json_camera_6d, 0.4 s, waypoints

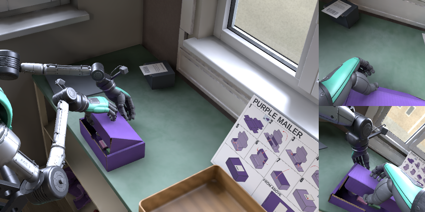R -216 44 1562, 7 65 75, 85 -43 30, 57, tips 15 8 124, 21 80 125, 4 81 125, -12 78 121, -28 79 109. L -123 44 1673, 28 96 -5, -42 7 -90, 30, tips 15 -25 125, 21 -69 126, 4 -70 125, -12 -70 122, -28 -72 109. Base. Camera 1141, 5 -78 -62
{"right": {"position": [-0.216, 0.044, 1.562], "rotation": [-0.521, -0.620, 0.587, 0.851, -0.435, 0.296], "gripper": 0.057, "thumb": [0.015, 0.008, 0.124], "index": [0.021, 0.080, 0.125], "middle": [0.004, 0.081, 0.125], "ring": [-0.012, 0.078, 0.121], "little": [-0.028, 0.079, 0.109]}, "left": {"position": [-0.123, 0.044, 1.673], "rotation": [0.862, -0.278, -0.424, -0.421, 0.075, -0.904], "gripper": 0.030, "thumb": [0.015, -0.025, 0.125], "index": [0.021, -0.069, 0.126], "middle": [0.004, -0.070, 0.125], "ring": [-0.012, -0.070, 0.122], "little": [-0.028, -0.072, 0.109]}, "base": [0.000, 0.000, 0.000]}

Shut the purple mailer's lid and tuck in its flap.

{"right": {"position": [-0.221, 0.058, 1.569], "rotation": [-0.523, -0.619, 0.586, 0.847, -0.455, 0.274], "gripper": 0.047, "thumb": [0.015, 0.015, 0.124], "index": [0.021, 0.081, 0.125], "middle": [0.003, 0.081, 0.125], "ring": [-0.012, 0.077, 0.121], "little": [-0.028, 0.079, 0.109]}, "left": {"position": [-0.123, 0.044, 1.673], "rotation": [0.861, -0.277, -0.425, -0.422, 0.076, -0.904], "gripper": 0.033, "thumb": [0.012, -0.020, 0.125], "index": [0.021, -0.069, 0.126], "middle": [0.004, -0.069, 0.125], "ring": [-0.012, -0.070, 0.122], "little": [-0.028, -0.072, 0.109]}, "base": [0.000, 0.000, 0.000]}
